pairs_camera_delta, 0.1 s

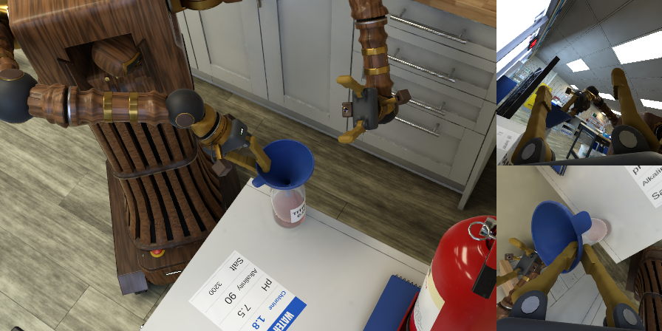R 26 -1 1181, 67 49 56, -72 27 64, 2. L 192 -110 1163, -52 9 -85, -4 -100 -8, 100. Camera 1187, -10 -54 -83

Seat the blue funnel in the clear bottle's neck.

R: position x=+0 y=+1 z=+1 rotation rx=+0.1 ry=+0.0 rz=+0.0 grip=+30 | L: position x=+0 y=+0 z=+0 rotation rx=+0.1 ry=+0.0 rz=-0.1
